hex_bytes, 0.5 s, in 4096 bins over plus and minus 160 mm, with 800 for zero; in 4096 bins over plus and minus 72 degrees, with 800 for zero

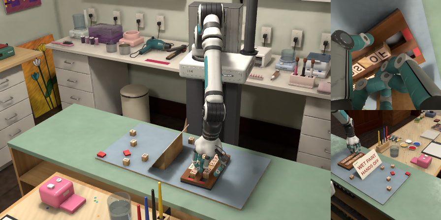R 119 872 1180, -11 99 4, -89 -12 43, 35, tips 0 -44 148, -14 4 118, 9 12 148, -10 13 147, 20 7 91. Base. Camera 927, -2 46 89, 100 4 0

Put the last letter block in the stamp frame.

847B6049E83E8693DACCD8008577EF80080080081A81C800800800800800800800800800800
